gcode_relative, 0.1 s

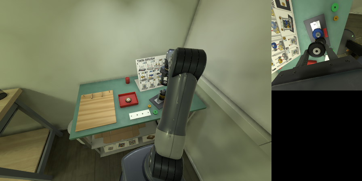R 528 -253 1017, 0 1 -100, -95 -33 0, 57. Base. Head -16 46. Camera 19 130 1543, 67 -19 -72, -28 -96 0

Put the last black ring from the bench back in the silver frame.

G91 G1 X-1.6 Y-8.7 Z-8.6 A0.0 B0.0 C0.0 S49.0
